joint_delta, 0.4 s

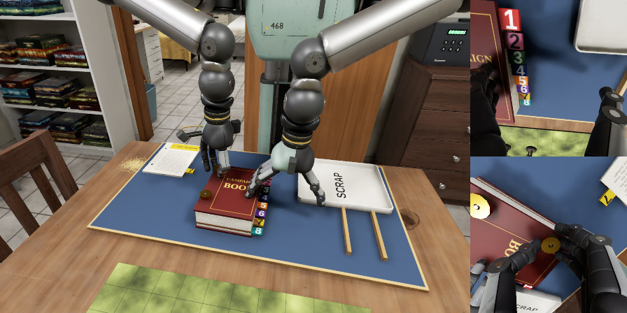R joints 100 34 -117 115 -70 2 -45, 435 -173 89, -6 -4 -100, -83 -55 7, 22, tips 0 -18 145, 23 17 146, 0 22 147, -23 16 146. L joints 98 10 -118 94 -60 6 81, 495 2 72, 0 -6 -100, 6 100 -6, 126, tips 0 84 140, 23 -83 142, 0 -83 141, -23 -83 141. Torso joints 716. Base. Camera 1013 -24 506, -83 -15 -54, -17 99 -1

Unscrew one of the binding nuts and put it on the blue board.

R537470457527525482122483t500524489i500487496m500479493r500487495 L496469487478475503511500t500500500i500510504m500509504r500509505 T498 B500500500
